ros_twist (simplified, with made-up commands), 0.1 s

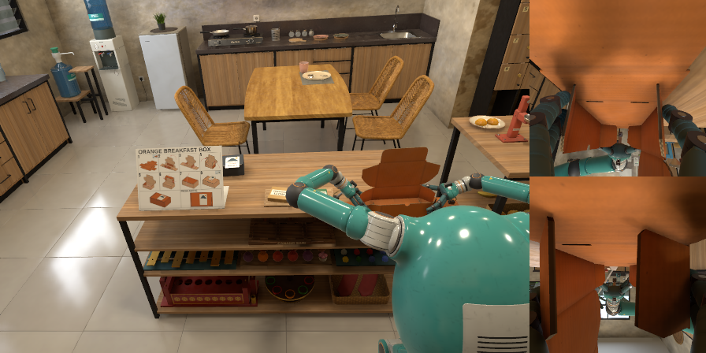R 543 -92 850, -2 93 -37, -100 -5 -6, 126, tips 0 -86 138, 12 78 144, -12 80 143. L 543 162 836, -4 -71 -70, 100 -6 0, 107, tips 0 60 149, 12 -62 150, -12 -66 149. Base. Camera -726 520 1813, 84 6 -54, 3 -100 -6

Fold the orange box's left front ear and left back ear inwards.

right_twist: {linear: {x: 0.000, y: 0.000, z: 0.000}, angular: {x: 0.00, y: 0.00, z: 0.00}}
right_gripper: {position: 0.126}
right_thumb: {thumb_x: 0.000, thumb_y: 0.000, thumb_z: 0.000}
right_index: {index_x: 0.000, index_y: 0.000, index_z: 0.000}
right_middle: {middle_x: 0.000, middle_y: 0.000, middle_z: 0.000}
left_twist: {linear: {x: 0.000, y: 0.000, z: 0.000}, angular: {x: 0.00, y: 0.00, z: 0.00}}
left_gripper: {position: 0.093}
left_thumb: {thumb_x: 0.000, thumb_y: -0.011, thumb_z: 0.001}
left_index: {index_x: 0.000, index_y: 0.012, index_z: -0.008}
left_middle: {middle_x: 0.000, middle_y: 0.011, middle_z: 0.003}
cmd_vel: {linear: {x: 0.000, y: 0.000}, angular: {z: 0.00}}
